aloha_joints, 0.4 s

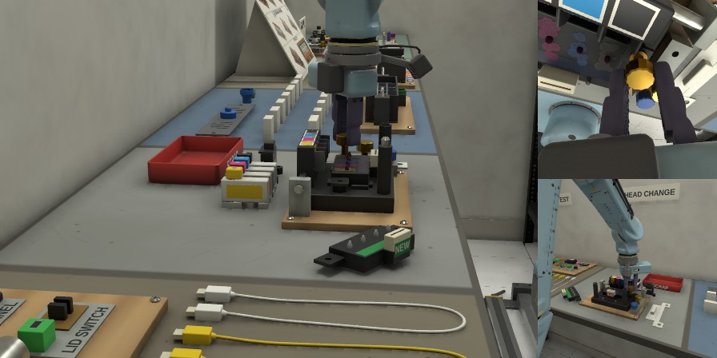R joints 1 10 -3 121 -14 56 -55, 438 -25 923, 0 0 -100, 58 -81 0, 20. Torso joints 398. Base. Camera 406 961 1141, 13 -95 -27, -99 -14 -1
[0.017, 0.183, -0.055, 2.114, -0.248, 0.986, -0.962, 0.28, 0.398, 0.000, 0.000, 0.000]

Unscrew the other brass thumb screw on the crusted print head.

[0.134, 0.179, 0.053, 2.119, -0.274, 0.985, -1.757, 0.01, 0.398, 0.000, 0.000, 0.000]
